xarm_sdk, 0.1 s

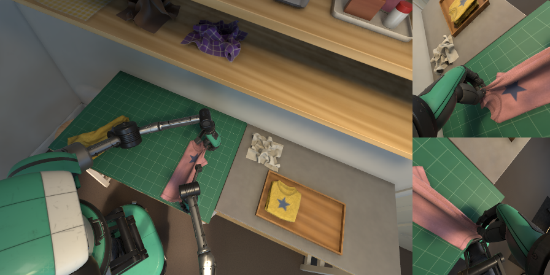R 422 -3 78, -38 43 -82, 54 -62 -58, 0, tips 14 45 122, 22 59 126, 4 58 125, -13 53 122, -27 55 109. L 641 170 80, -20 24 -95, -60 74 31, 0, tips 17 -46 122, 21 -60 126, 4 -56 124, -13 -53 122, -28 -55 109. Base. Camera 320 -176 1007, 33 37 -87, 87 -49 12
right.set_servo_cartesian([422.0, -3.1, 77.9, -144.8, 0.4, 41.3])
right.set_gripper_position(0)
right.move_thumb(14.5, 45.3, 122.0)
right.move_index(22.4, 58.8, 125.6)
right.move_middle(4.3, 58.1, 124.8)
right.move_ring(-12.6, 53.0, 121.9)
right.move_little(-27.1, 55.2, 108.8)
left.set_servo_cartesian([641.2, 169.9, 79.7, 161.9, -0.3, -140.6])
left.set_gripper_position(0)
left.move_thumb(17.0, -46.4, 121.7)
left.move_index(21.1, -60.3, 125.8)
left.move_middle(4.2, -55.5, 123.8)
left.move_ring(-12.7, -53.2, 121.5)
left.move_little(-27.6, -55.4, 109.3)
base.move(0.0, 0.0, 0.0)

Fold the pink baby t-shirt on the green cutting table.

right.set_servo_cartesian([427.3, -10.2, 66.0, -141.6, 0.5, 41.4])
right.move_thumb(17.5, 63.3, 113.5)
right.move_index(20.6, 44.6, 120.1)
right.move_middle(4.7, 51.8, 121.9)
right.move_ring(-12.6, 53.4, 121.9)
right.move_little(-27.2, 55.6, 108.8)
left.set_servo_cartesian([647.6, 161.8, 68.5, 159.4, -0.4, -140.6])
left.move_thumb(18.0, -63.3, 113.5)
left.move_index(20.1, -44.3, 119.7)
left.move_middle(3.9, -52.0, 121.8)
left.move_ring(-12.7, -53.2, 121.6)
left.move_little(-27.6, -55.3, 109.3)
base.move(0.1, 0.1, 0.0)
